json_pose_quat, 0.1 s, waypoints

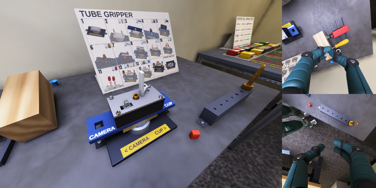R 328 -327 275, 0 -1 -100, 85 -53 0, 22, tips 0 -20 145, 12 19 146, -12 20 147. L 327 327 277, 0 -1 -100, -8 100 -1, 0, tips 0 8 145, 12 -1 144, -12 -13 147. Base. Head 0 38. Camera 194 2 235, 79 0 -61, 0 -100 0
{"right": {"position": [0.328, -0.327, 0.275], "rotation": [0.005, 0.874, 0.485, -0.005], "gripper": 0.022, "thumb": [0.000, -0.020, 0.145], "index": [0.012, 0.019, 0.146], "middle": [-0.012, 0.020, 0.147]}, "left": {"position": [0.327, 0.327, 0.277], "rotation": [0.000, 0.040, -0.999, 0.006], "gripper": 0.000, "thumb": [0.000, 0.008, 0.145], "index": [0.012, -0.001, 0.144], "middle": [-0.012, -0.013, 0.147]}, "base": [0.000, 0.000, 0.000], "head": [-0.001, 0.660]}

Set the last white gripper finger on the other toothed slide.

{"right": {"position": [0.330, -0.329, 0.274], "rotation": [0.003, 0.878, 0.480, 0.000], "thumb": [0.000, -0.019, 0.146]}, "left": {"position": [0.327, 0.326, 0.277], "rotation": [0.001, 0.040, -0.999, 0.004], "thumb": [0.000, 0.000, 0.142], "middle": [-0.012, -0.001, 0.143]}, "head": [-0.005, 0.653]}
